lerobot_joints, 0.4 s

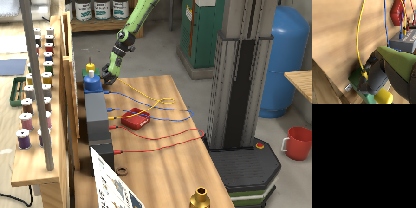R joints -43 54 48 4 11, 49 -730 45, -25 -70 -67, 89 11 -45, 14, tips 18 26 107, 17 68 108, 7 43 71, -10 41 62. Torso joints 857. Base. Camera 1710 -716 949, -84 12 -53, 13 99 2
{"j1.pos": -42.5, "j2.pos": 53.7, "j3.pos": 47.8, "j4.pos": 4.2, "j5.pos": 11.1, "grip.pos": 15, "thumb_x.pos": 17.6, "thumb_y.pos": 26.2, "thumb_z.pos": 106.5, "index_x.pos": 17.4, "index_y.pos": 67.8, "index_z.pos": 108.0, "middle_x.pos": 6.5, "middle_y.pos": 43.0, "middle_z.pos": 71.2, "ring_x.pos": -10.0, "ring_y.pos": 41.1, "ring_z.pos": 62.2, "t1.pos": 856.5, "forward.pos": 0.0, "left.pos": 0.0, "turn_left.pos": 0.0}

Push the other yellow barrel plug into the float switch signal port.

{"j1.pos": -56.8, "j2.pos": 62.2, "j3.pos": 66.8, "j4.pos": -10.1, "j5.pos": 23.9, "grip.pos": 31, "thumb_x.pos": 15.2, "thumb_y.pos": 15.9, "thumb_z.pos": 106.8, "index_x.pos": 16.0, "index_y.pos": 77.8, "index_z.pos": 107.4, "middle_x.pos": 6.5, "middle_y.pos": 44.0, "middle_z.pos": 74.2, "ring_x.pos": -10.0, "ring_y.pos": 40.7, "ring_z.pos": 65.7, "t1.pos": 856.5, "forward.pos": 0.0, "left.pos": 0.0, "turn_left.pos": 0.0}
